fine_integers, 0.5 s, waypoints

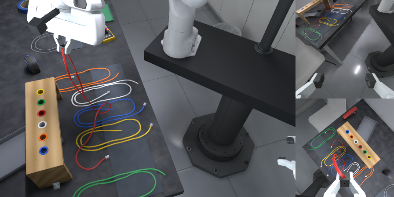R 650 -419 1148, 45 7 -89, 15 -99 0, 0. L 479 186 934, 4 -81 -59, -98 9 -19, 80. Camera 959 20 1579, -52 -32 -79, -53 85 1
64992,-41886,114826,-30115,-2284,-7317,0,47900,18591,93380,15269,-18490,9801,8000

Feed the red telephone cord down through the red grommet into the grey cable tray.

65673,-43860,115585,-30021,-2717,-7248,0,47909,18614,93379,15266,-18490,9798,8000
